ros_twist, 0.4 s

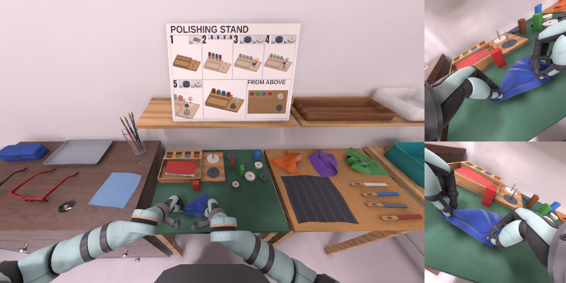R 363 28 20, 5 37 -93, 99 -15 0, 0, tips 14 34 103, 14 45 103, 6 38 53. L 368 124 29, 0 -34 -94, -100 -1 1, 0, tips 13 -36 105, 13 -48 105, 5 -38 53. Base. Head 0 37. Camera 140 1 642, 72 0 -69, 0 -100 0

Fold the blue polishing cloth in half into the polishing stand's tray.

right_twist: {linear: {x: 0.010, y: 0.000, z: 0.044}, angular: {x: 0.01, y: 0.00, z: 0.06}}
right_gripper: {position: 0.000}
right_thumb: {thumb_x: 0.000, thumb_y: 0.000, thumb_z: 0.000}
right_index: {index_x: 0.000, index_y: 0.000, index_z: 0.000}
right_middle: {middle_x: 0.000, middle_y: 0.000, middle_z: 0.000}
left_twist: {linear: {x: 0.008, y: 0.000, z: 0.029}, angular: {x: 0.00, y: 0.00, z: 0.00}}
left_gripper: {position: 0.000}
left_thumb: {thumb_x: 0.000, thumb_y: 0.000, thumb_z: 0.000}
left_index: {index_x: 0.000, index_y: 0.000, index_z: 0.000}
left_middle: {middle_x: 0.000, middle_y: 0.000, middle_z: 0.000}
cmd_vel: {linear: {x: 0.000, y: 0.000}, angular: {z: 0.000}}
head: {pan: 0.00, tilt: 0.00}
